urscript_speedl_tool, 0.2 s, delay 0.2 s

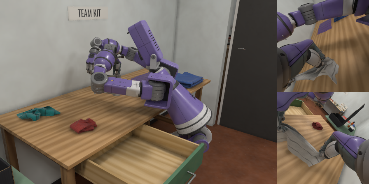R -305 478 1649, -1 100 1, -20 0 -98, 0, tips 14 39 125, 22 49 125, 5 50 126, -13 47 122. L -132 478 1614, 0 100 0, -20 0 -98, 0, tips 15 -38 124, 21 -50 125, 4 -49 126, -13 -47 121. Base. Camera 1491, 1 35 94, 100 -3 0

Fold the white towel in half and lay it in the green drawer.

speedl(in_tool([0.000, 0.000, 0.000, 0.00, 0.00, 0.00]), a=5) # right
rq_move(253) # right
set_thumb([0.000, 0.000, 0.000]) # right
set_index([0.000, 0.000, 0.000]) # right
set_middle([0.000, 0.000, 0.000]) # right
set_ring([0.000, 0.000, 0.000]) # right
speedl(in_tool([0.000, 0.000, 0.000, 0.00, 0.00, 0.00]), a=5) # left
rq_move(255) # left
set_thumb([0.000, 0.000, 0.000]) # left
set_index([0.000, 0.000, 0.000]) # left
set_middle([0.000, 0.000, 0.000]) # left
set_ring([0.000, 0.000, 0.000]) # left
set_base([-0.027, 0.014, 0.31])
